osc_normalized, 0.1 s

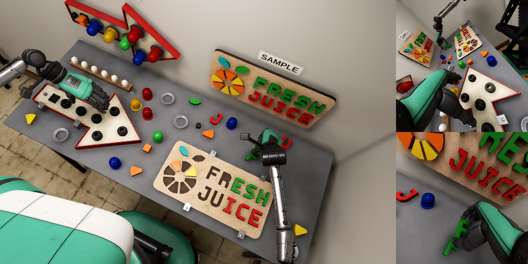R 607 -252 57, 4 17 -99, 100 -10 2, 32, tips 15 13 124, 15 77 125, 6 43 65, -10 41 58, -21 40 52. L 424 346 146, 1 -1 -100, -17 99 -1, 96, tips 15 12 123, 21 -106 124, 4 -106 125, -13 -107 122, -28 -104 102. Base. Camera 158 -150 960, 39 12 -91, 43 -90 7

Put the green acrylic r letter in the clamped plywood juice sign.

[-0.133, 0.048, 0.000, -0.009, -0.004, 0.023, 0.65, 0.000, 0.000, 0.000, 0.000, 0.000, 0.000, 0.000, 0.006, -0.003, 0.000, 0.000, 0.000, 0.000, 0.000, 0.000, 0.000, 0.000, 0.000, 0.000, 0.000, 0.000, -1.00, 0.000, 0.000, 0.000, 0.000, 0.000, 0.000, 0.000, 0.000, 0.000, 0.000, 0.000, 0.000, 0.000, 0.000, 0.000, 0.000, 0.000, 0.000]
